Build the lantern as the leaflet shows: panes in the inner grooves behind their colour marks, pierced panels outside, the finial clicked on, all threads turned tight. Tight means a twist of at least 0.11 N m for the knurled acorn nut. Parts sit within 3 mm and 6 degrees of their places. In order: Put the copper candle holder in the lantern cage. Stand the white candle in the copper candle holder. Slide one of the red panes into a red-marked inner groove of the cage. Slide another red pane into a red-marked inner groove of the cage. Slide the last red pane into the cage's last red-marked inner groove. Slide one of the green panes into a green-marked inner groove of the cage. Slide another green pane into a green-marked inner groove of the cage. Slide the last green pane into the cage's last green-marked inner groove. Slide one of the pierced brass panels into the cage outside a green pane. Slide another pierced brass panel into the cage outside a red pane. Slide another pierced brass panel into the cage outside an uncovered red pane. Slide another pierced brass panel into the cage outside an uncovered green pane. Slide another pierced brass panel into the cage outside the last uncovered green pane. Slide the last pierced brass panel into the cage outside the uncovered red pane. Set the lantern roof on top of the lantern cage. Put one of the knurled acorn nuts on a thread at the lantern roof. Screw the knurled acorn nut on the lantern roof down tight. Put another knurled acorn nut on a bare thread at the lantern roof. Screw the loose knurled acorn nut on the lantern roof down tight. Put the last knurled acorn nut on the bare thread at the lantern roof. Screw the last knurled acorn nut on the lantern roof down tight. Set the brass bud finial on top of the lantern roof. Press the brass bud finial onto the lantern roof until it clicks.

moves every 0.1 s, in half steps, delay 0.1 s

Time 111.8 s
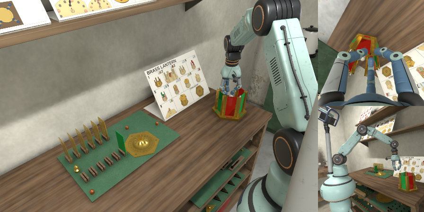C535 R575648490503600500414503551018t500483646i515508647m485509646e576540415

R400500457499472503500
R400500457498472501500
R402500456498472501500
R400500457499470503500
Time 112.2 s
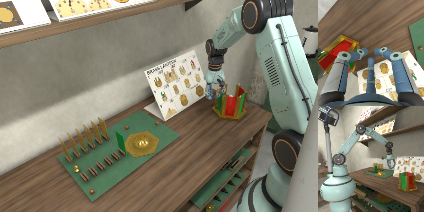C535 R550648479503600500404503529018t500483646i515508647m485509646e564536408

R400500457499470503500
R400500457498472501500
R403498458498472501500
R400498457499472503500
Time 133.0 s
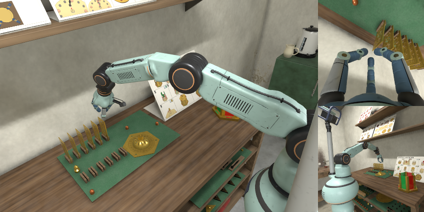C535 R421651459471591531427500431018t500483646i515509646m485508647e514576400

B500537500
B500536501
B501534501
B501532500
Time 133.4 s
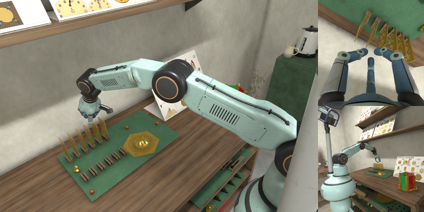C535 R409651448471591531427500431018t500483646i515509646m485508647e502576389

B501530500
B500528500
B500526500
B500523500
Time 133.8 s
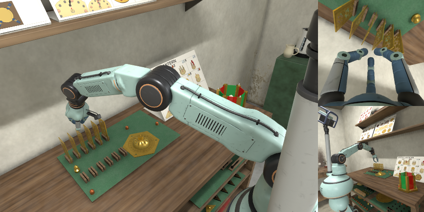C535 R399651439471591531427500431018t500483646i515509646m485508647e492576380

B501520500
B501516500
B500513500
B500510500
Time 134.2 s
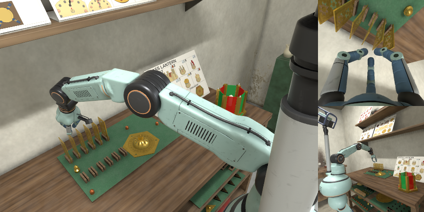C535 R392651433471591531427500431018t500483646i515509646m485508647e486576374

B500507500
hold
hold
hold
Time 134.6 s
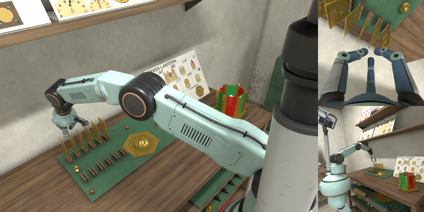C535 R390651430471591531427500431018t500483646i515509646m485508647e483576372

R501512502
R500528500
R500540500500498500500
R499544503t500504500i496497500m505498500
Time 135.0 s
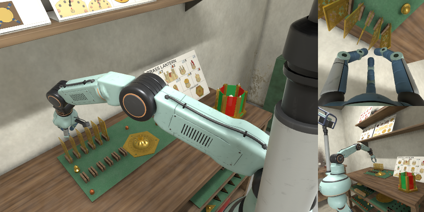C535 R390653431471591531427500431018t500483646i515509646m485508647e483577372

R501538502
R500528500t500504501i496497500m505497500
R500514500t500504501i496498500m505497500
Rt500504500i496498500m505497500
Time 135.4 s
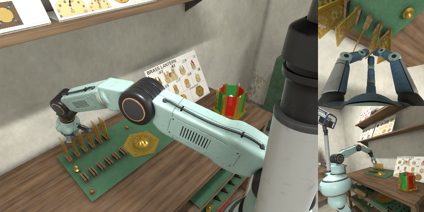C535 R390661431471591530428500431009t500487646i511506647m489506647e482581373

Rt500506500i495498500m505497500
Rt500501499i495497499m501499499
Rt500502499i498498499m502498499
Rt500510495i490493493m512492492
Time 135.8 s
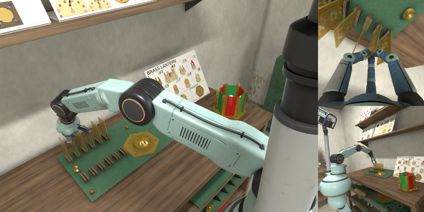C535 R390662431471591530428500431003t500489647i507505647m492505648e482581373

Rt500518490i481488486m522487485
R500498500t500523486i476485480m527484478
R500486500i476485480m525484479
R500474500
R500470500
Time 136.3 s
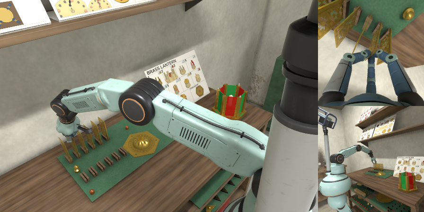C535 R390661431471591530428500431000t500491646i506504646m495504646e482580373

R500470500m525485479
R500480500
hold
hold
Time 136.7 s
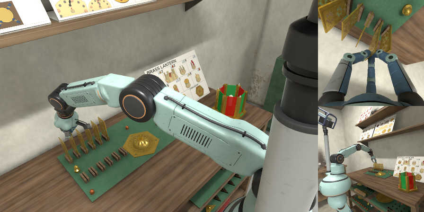C535 R390655431471591530428500431000t500491646i506504646m495504646e483578373

R510496493
R524488485500502500500
R543472473500504500500
R563464464500506500500
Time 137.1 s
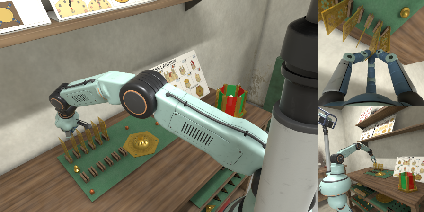C535 R392654430471591531427500431000t500491646i506504646m495504646e485573372

R579458461500506500500
R588456468499508498500
R597458481498508496500
R601466497497508497500
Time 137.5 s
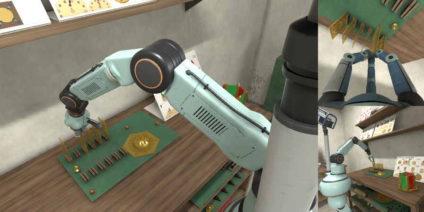C535 R408645422472590532424500435000t500491646i506504646m495504646e496550366

R600472515497510499500
R599478531499510498500
R597484542498508496500
R594486550499508498500
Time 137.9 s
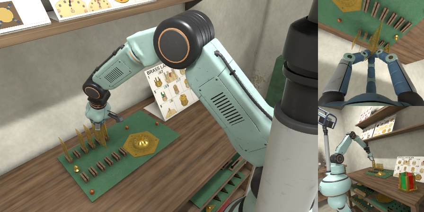C535 R430639425474591533420500440000t500491646i506504646m495504646e510536365

R594488555499508498500
R591488554501508497500
R593490553501508497500
R593490553499508498500
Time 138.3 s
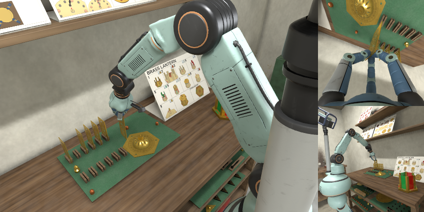C535 R451636436477591535417500445000t500491646i506504646m495504646e520531367

R594488555499508498500
R593490553501508497500
R593490553502508499500
R591488552500508500500
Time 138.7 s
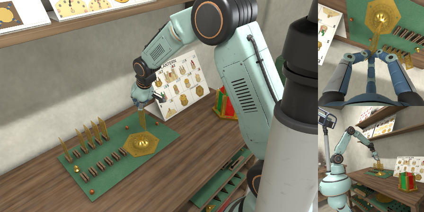C535 R474634450480591536413501450000t500491646i506504646m495504646e531527370

R593488553499508498500
R593490553501508497500
R593490553502508499500
R591490554502508499500
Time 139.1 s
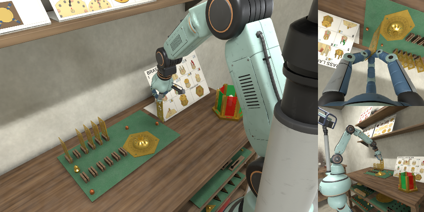C535 R492632460482591537411501454000t500491646i506504646m495504646e537526372

R593488553501508497500
R593488553499508498500
R593490553500508500500
R592490556502508499500
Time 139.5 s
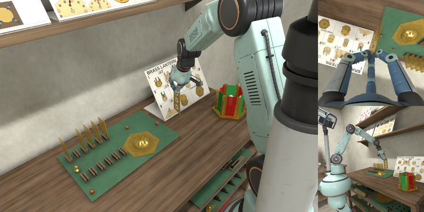C535 R513629472484591538409501459000t500491646i506504646m495504646e544527376

R593490553502508499500
R592490551502508499500
R592490551502508499500
R591488554502508499500
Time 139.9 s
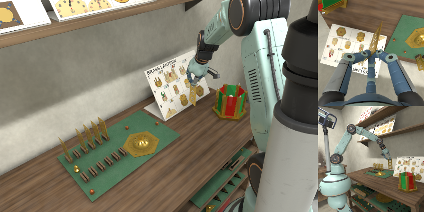C535 R533627484486591539407501464000t500491646i506504646m495504646e551529382

R591490554502508499500
R591490554502508499500
R593490553502508499500
R590490550502508499500
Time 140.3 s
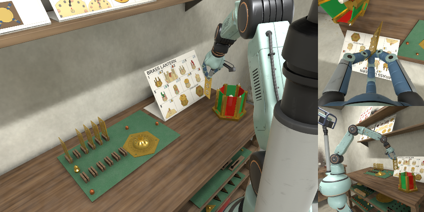C535 R554625495488591541405501470000t500491646i506504646m495504646e558534390

R576494543502506499500
R557502534500506500500
R533512520
R515518509
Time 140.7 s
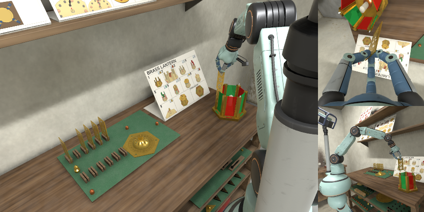C535 R571624505490590541403501474000t500491646i506504646m495504646e565541397

R503512503502500499500
R500504500
hold
hold
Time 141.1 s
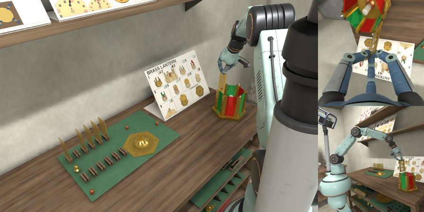C535 R573626506490590542403501475000t500491646i506504646m495504646e566542398

hold
R500504500
R503508501
R503510501
R500510500
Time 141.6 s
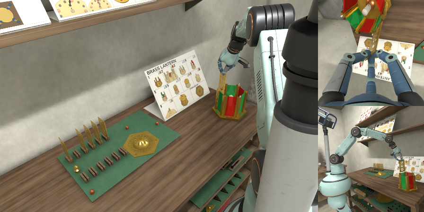C535 R573627506490590542403501475000t500491646i506504646m495504646e566542398

R499510498
R500508500
R500506500
hold
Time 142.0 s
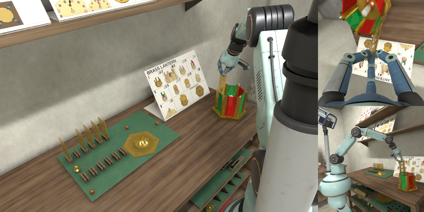C535 R573629506490590542403501475000t500491646i506504646m495504646e566543399

hold
hold
R500510500
R500526500
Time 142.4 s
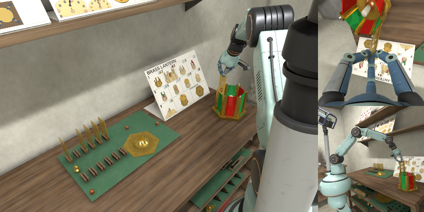C535 R573630506490590542403501475000t500491646i506504646m495504646e566543399

R500544500
R500556500
R499562498502502499500
R499562498
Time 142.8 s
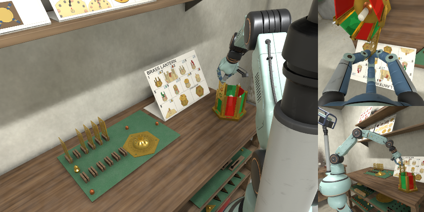C535 R573640506490590542403501475000t500491646i506504646m495504646e567546401

R499562498
R500560500
R500548500
R499532498
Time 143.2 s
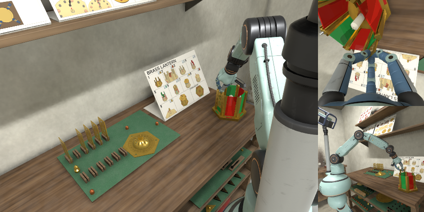C535 R573654506491590542403502476000t500491646i506504646m495504646e567551405

R499514498
hold
R500500500
hold
Rt500516490i481489486m519488485
Rt500506497i493496496m507496496
Rt500499500i501500500m499500500
Rt500497500i503501500m497501500
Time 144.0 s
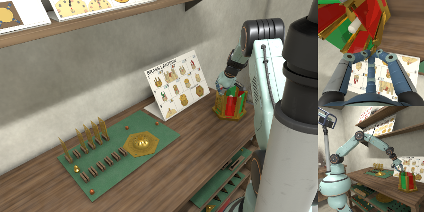C535 R573657506491590543403502476000t500491647i506504646m495504646e567553407

R500500500t500496500i504502500m496502500
Rt500494499i505503500m494503500
Rt500496499m494503500
Rt500499500
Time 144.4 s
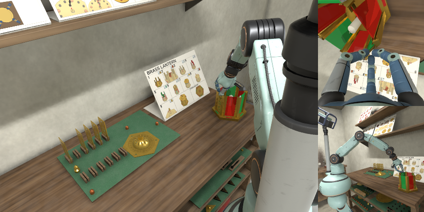C535 R573657506491590543403502476009t500486647i510506646m491506647e567553407

Ri502501500
Rm499500500
R500498500
R500488500
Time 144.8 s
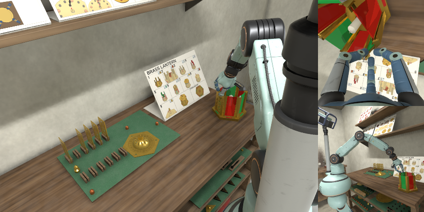C535 R573657506491590543403502476015t500485647i513508646m487508647e567553407

R500474500
R497460499
R492452497t500498500i501500500m499500500
R472460491500498500500
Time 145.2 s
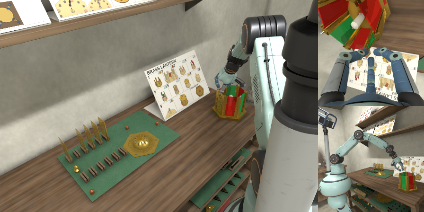C535 R572650506491590543403502476015t500485647i513508646m487508647e567550405

R450476481498496501500t500499500
R426490471498494501500
R408498464497492499500
R400502461497492499500
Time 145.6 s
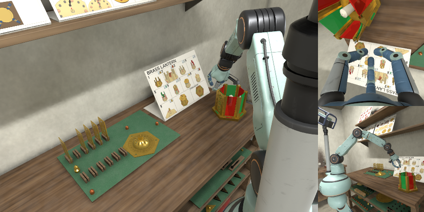C535 R560645501489590542404501473017t500483647i514508646m486508647e562545401

R401502463497492499500
R401502463497490499500
R402502462498490501500
R402500462498492501500
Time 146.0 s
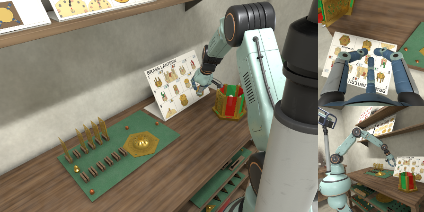C535 R537646492488591540406502466017t500483647i514508646m486508647e552540396

R401502463497492499500
R401502463497490499500
R401502463498490501500
R402502462498492501500
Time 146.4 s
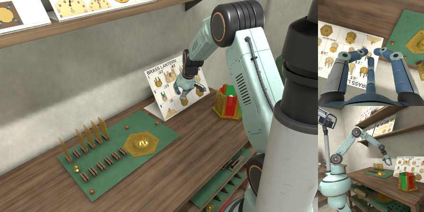C535 R516646484486592538408502460017t500483647i514508646m486508647e543538392

R402502462498492501500
R400502461498492501500
R401502463498492501500
R401502463497490499500
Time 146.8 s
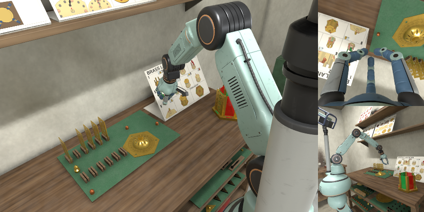C535 R494647475484592536411502455017t500483647i514508646m486508647e534538388

R402502462497490499500
R401500463498492501500
R401502463498492501500
R401502463498490501500
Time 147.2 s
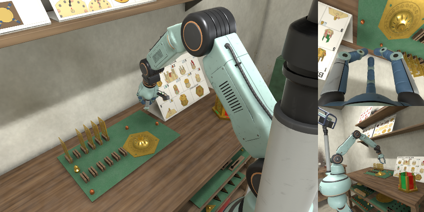C535 R472647467482593533414502449017t500483647i514508646m486508647e524541385

R401502463498490501500
R402502462499492503500
R402502462499492503500
R403500464500492500500
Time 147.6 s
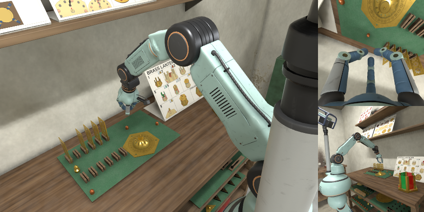C535 R450647458480593531417501444017t500483647i514508646m486508647e514545383

R401502463500490500500
R401502463498490501500
R401502463498492501500
R401502463499492503500
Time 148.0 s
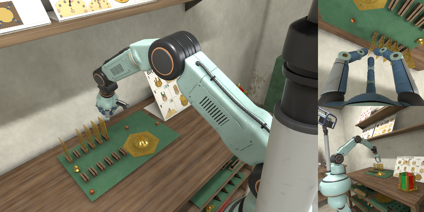C535 R428648450478593529421501438017t500483647i514508646m486508647e504553381

R401502463499490503500
R403502464501492502500
R409506468500492500500
R424520472
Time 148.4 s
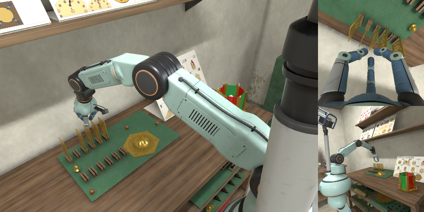C535 R406648441476593527425500433017t500483647i514508646m486508647e493565378

R448534481499496503500
R472534491
R489528496501498502500
R497516499
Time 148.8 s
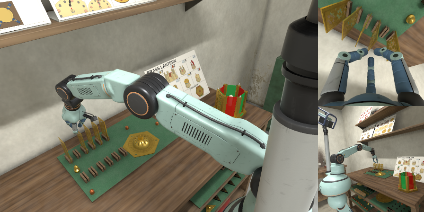C535 R397654438475594526427500431017t500483647i514508646m486508647e485579377

hold
R501500502
hold
hold
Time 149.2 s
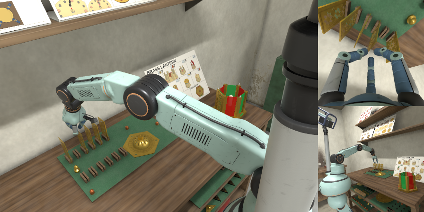C535 R396656438475593526428500431017t500483647i514508646m486508647e485580377

R501506502
R503514501
R503522501500498500500
R501522502t500505500i496498500m504498500
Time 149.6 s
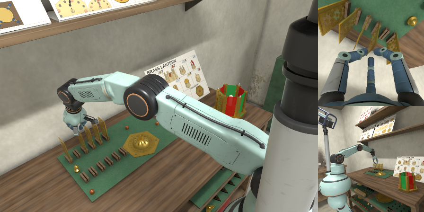C535 R397658438475593526428500431017t500483647i514508646m486508647e485580377

R501522502
R501516502t500505500i496498500m505498500
R500508500t500505500i496498500m505497500
Rt500505500i496498500m505497500
